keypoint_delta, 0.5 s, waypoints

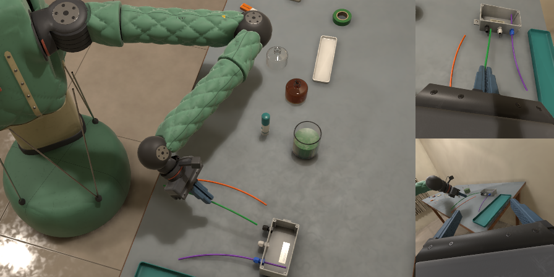R -401 1366 342, 92 7 38, 38 2 -93, 110. L -87 1464 670, 61 73 -30, -44 0 -90, 3. Camera 2334, -5 86 51, 100 6 0

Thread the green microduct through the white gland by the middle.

R501499500499500500499499500 L473527431517498524508498518
